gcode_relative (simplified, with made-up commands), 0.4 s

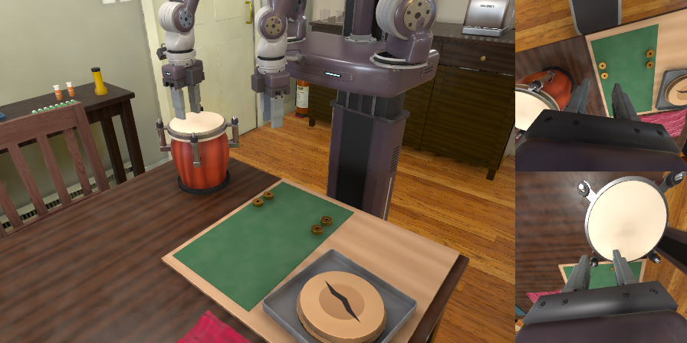R 440 -159 252, 1 0 -100, -98 -21 -1, 42. L 309 15 241, -1 0 -100, 29 96 -1, 42. Base. Camera 895 634 597, -56 -65 -51, -75 67 -3

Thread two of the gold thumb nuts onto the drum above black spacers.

T1 G91 G1 X-42.8 Y97.2 Z-19.4 A0.1 B0.1 C-33.0 S42.2
T2 G91 G1 X13.8 Y113.6 Z-32.6 A-0.2 B0.0 C17.7 S42.2
